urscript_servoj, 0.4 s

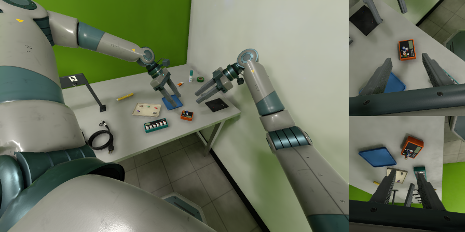R joints 66 0 -43 72 -95 100 126, 615 149 152, -30 60 -75, -89 -45 0, 50. L joints -52 125 35 110 -43 39 -59, 572 257 124, 11 -57 -82, -98 -19 0, 71. Torso joints 646. Camera 125 39 549, 59 30 -75, 46 -89 0
servoj([1.1605, -0.0020, -0.7431, 1.2529, -1.6563, 1.7401, 2.2058]) # right
rq_move(155) # right
servoj([-0.9006, 2.1807, 0.6147, 1.9260, -0.7477, 0.6792, -1.0356]) # left
rq_move(113) # left
set_torso([0.646])

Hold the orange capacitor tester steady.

servoj([1.1701, 0.0005, -0.7430, 1.2474, -1.6454, 1.7428, 2.2052]) # right
servoj([-0.8922, 2.1769, 0.6164, 1.9222, -0.7428, 0.6954, -1.0377]) # left
